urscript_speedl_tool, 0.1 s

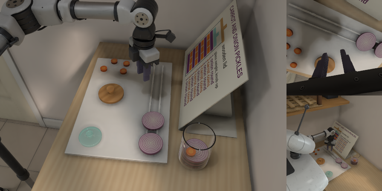R -3 587 620, -2 100 -2, 48 -1 -88, 31. Base. Camera 717, 0 75 66, 100 1 0

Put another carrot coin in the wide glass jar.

speedl(in_tool([-0.018, -0.281, 0.041, 0.03, 0.08, 0.01]), a=5)
rq_move(183)
set_base([0.000, 0.000, 0.00])
